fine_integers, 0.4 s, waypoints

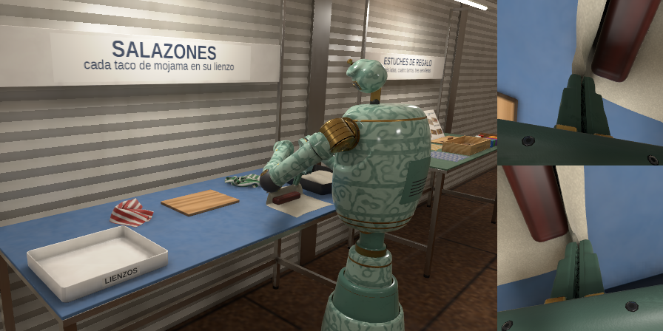R 479 -74 75, 27 0 -96, 96 2 27, 2. L 478 98 74, 27 1 -96, -96 -2 -27, 2. Base. Camera -795 1474 643, 70 -67 -24, -69 -73 2
47872,-7363,7465,20601,20933,2826,203,47757,9837,7391,-20936,20492,-2793,183,0,0,0

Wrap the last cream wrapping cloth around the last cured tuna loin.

45090,-7447,6617,19926,20272,3962,84,44972,9726,6572,-20239,19832,-3807,162,-2,17,0
